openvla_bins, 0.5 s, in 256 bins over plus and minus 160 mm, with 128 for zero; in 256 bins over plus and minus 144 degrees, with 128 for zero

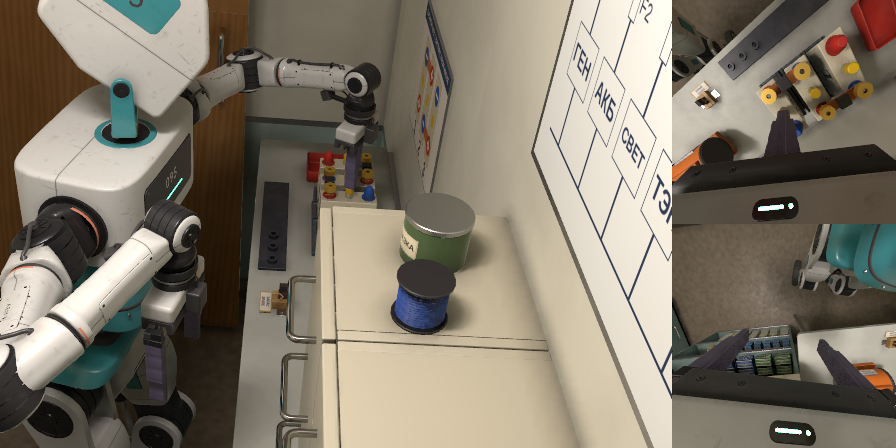R -247 211 1315, -9 80 59, 23 -56 80, 128. L 34 -95 1943, -9 80 59, 44 -50 75, 0. Base. Camera 1253, 9 -80 -59

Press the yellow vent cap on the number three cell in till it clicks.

128 128 128 128 128 128 255 127 137 134 128 128 128 1 128 128 128
